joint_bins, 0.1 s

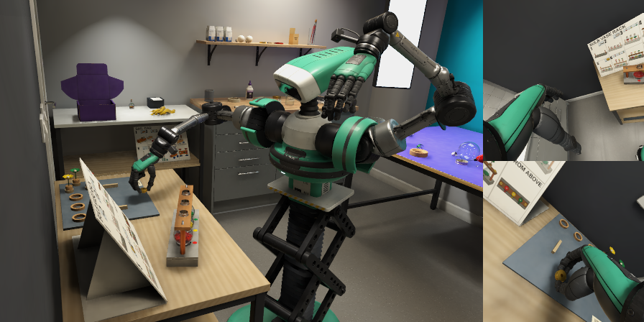R joints 120 99 -121 120 -123 58 -133, 446 -433 65, -1 -1 -100, 96 -27 -1, 19, tips 15 30 124, 23 64 125, 7 64 125, -10 42 56, -22 42 51. L joints 19 125 34 101 122 -88 28, 368 303 486, 0 0 -100, -100 0 0, 96, tips 15 12 123, 21 -106 124, 4 -106 125, -13 -107 122, -28 -104 102. Torso joints 255. Base. Camera 1184 755 656, -69 -65 -32, -69 72 5

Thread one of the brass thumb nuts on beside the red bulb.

128 128 128 128 128 128 127 11 128 128 128 128 128 128 128 128 128 128 128 128 128 128 128 128 129 128 128 128 128 128 255 128 128 128 128 128 128 128 128 128 128 128 128 128 128 128 128 137 149 124
